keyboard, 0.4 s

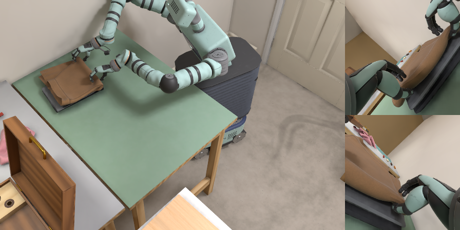R -490 1326 1440, -46 87 -19, -80 -50 -32, 29, tips 13 18 104, 18 60 105, 3 60 105. L -378 1328 1296, -46 87 -18, 81 50 32, 29, tips 13 -18 105, 18 -60 105, 4 -60 105. Base. Camera 1392, 1 78 63, 100 -1 0

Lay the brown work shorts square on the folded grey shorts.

R> d5 r2 w3 l1 z12 thumb 0 -5 0 index 0 7 0 middle 0 5 0 L> d4 r2 w4 l1 z12 thumb 0 6 0 index 0 -5 0 middle 0 -5 0
